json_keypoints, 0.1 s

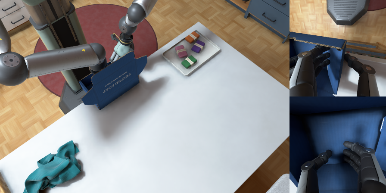R 421 -39 840, 0 1 -100, 3 100 1, 29, tips 0 -25 144, 23 24 147, 0 22 146, -23 24 146. L 364 98 863, 0 -26 -96, 2 96 -26, 35, tips 0 25 144, 23 -28 146, 0 -28 146, -23 -28 146. Base. Camera 1003 -242 1841, -39 28 -88, 64 77 -4
{"right": {"points": [420.3, -40.1, 960.4, 419.9, -63.7, 840.2, 421.3, -14.6, 840.5], "thumb": [0.0, -24.6, 144.4], "index": [23.0, 23.9, 146.5], "middle": [0.0, 22.2, 146.4], "ring": [-23.0, 23.5, 146.4]}, "left": {"points": [364.3, 129.9, 978.6, 365.0, 125.0, 855.5, 363.9, 71.7, 870.0], "thumb": [0.0, 25.3, 143.5], "index": [23.0, -27.9, 146.0], "middle": [0.0, -27.7, 145.7], "ring": [-23.0, -27.6, 145.7]}, "base": [0.0, 0.0, 0.000]}

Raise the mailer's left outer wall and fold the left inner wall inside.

{"right": {"points": [419.4, -41.8, 952.0, 419.7, -66.7, 832.0, 421.2, -17.2, 831.9], "thumb": [0.0, -22.5, 144.7], "index": [23.0, 19.3, 146.5], "middle": [0.0, 24.3, 146.6], "ring": [-23.0, 24.1, 146.9]}, "left": {"points": [365.0, 123.5, 973.8, 365.5, 125.7, 851.0, 364.5, 74.8, 861.1], "thumb": [0.0, 24.1, 143.2], "index": [23.0, -25.7, 145.9], "middle": [0.0, -26.4, 145.7], "ring": [-23.0, -26.3, 145.6]}}
